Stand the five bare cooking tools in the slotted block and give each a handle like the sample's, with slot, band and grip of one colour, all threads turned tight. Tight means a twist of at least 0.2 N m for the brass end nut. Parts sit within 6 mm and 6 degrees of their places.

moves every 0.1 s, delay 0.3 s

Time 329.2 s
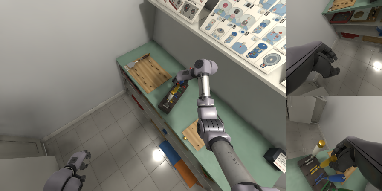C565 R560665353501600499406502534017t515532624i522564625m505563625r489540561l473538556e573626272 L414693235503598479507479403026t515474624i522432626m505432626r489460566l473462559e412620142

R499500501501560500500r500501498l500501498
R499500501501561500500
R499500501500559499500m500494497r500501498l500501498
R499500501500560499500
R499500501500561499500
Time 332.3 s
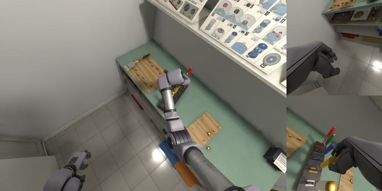C565 R560665353500600499575501566029t515525624i522569626m505569625r488542560l473538555e540635260 L414693234503598479507479403026t515474624i522432626m505432626r489460566l473462559e412620142

R500499500500440501500t500499500l500500501
R501500500500440501500
R500499501500440502500
R501499500499440502500
R501499500499440502500
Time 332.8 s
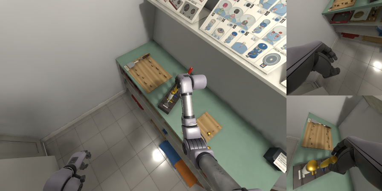C565 R560666353502600499477501597030t515524624i523570626m505569625r489540566l473537559e559641253 L414693234503598479507479403026t515474624i522432626m505432626r489460566l473462559e412620142

R501499500500440501500
R501499501500443501500
R501499501499447501500t500501500i500497499m500499500
R500498501498454501500t500504500i499494499m500495500
R499498500499464501500t500508500i500495500
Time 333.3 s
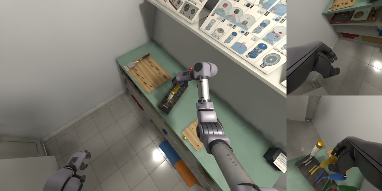C565 R560666353502600501403502524031t515524624i523570626m505569625r489540566l473537559e573629269 L414693234503598479507479402026t515474624i522432626m505432626r489460566l473462559e412620142

R499498499499479500500t500508500m500495500
Rt500503500i500497500m500495500
Rt500499500i500499500m500499500
R500500500500502500500t500504499i500497499m500498499r500500499l500500499
R500500500500513500500t501510497i500496499m500498498r500500497l500500497
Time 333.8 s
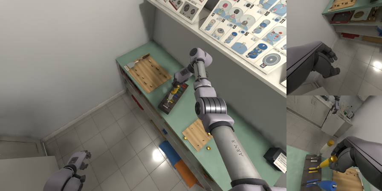C565 R560665353500600501407500462020t515530624i522566625m505564625r489540566l473537559e566605288 L414693234503598479507479402026t515474624i522432626m505432626r489460566l473462559e412620142

R501500499500527500500t501511497m500497498
R501500499500540500500t502510497i500495498m500496498r500500497
R499500499500548500500t502511497i499494498m500495498r500500497l500500498
R499500500500554501500t502512496i499493498l500500498
R499500500501559501500r500500497l500500498
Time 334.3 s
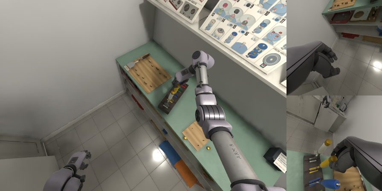C565 R561665353501600500401501487018t514531624i522565625m505563624r489540563l473537556e569613283 L414693234503598479507479403026t515474624i522432626m505432626r489460566l473462559e412620142

R499500500501561501500t502513496i499492498m500494498r500501497l500501498
R498500500501560501500l500501498
R499499501501560500500
R500499501500561500500r500501498l500501498
R500500501500561499500
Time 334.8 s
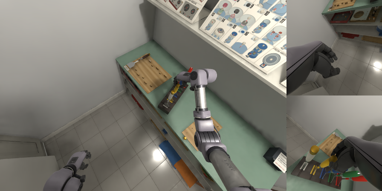C565 R560666353500600499437501578017t514532623i522564625m505562624r488541559l473538554e572636260 L414693234503598479507479403026t515474624i522432626m505432626r489460566l473462559e412620142

R500500502500560499500
R499499502500560499500
R499500501500561498500t503513496r500501499l500501499
R499500501500561498500
R499499501500560498500
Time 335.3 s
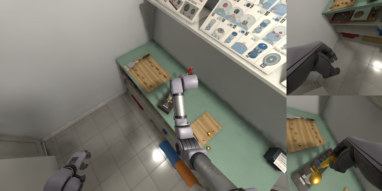C565 R560666353498600499539502592016t514531623i522564625m505562624r488542556l472539551e551641253 L414693234503598479507479403026t515474624i522432626m505432626r489460566l473462559e412620142

R500500501499561499500
R500500501499561499500
R501499501499554499500
R501499500499541499500
R501499499499526500500
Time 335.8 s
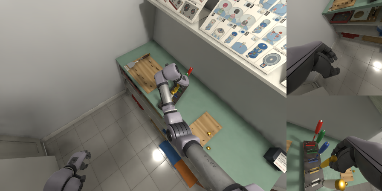C565 R560666353499600501600501506016t515531623i522564625m505562624r488543555l472540551e539629267 L414693234503598479507479402026t515474624i522432626m505432626r489460566l473462559e412620142

hold
hold
hold
R499499500t502512497i499493498m500496499
Rt501505499i500497500m500498500
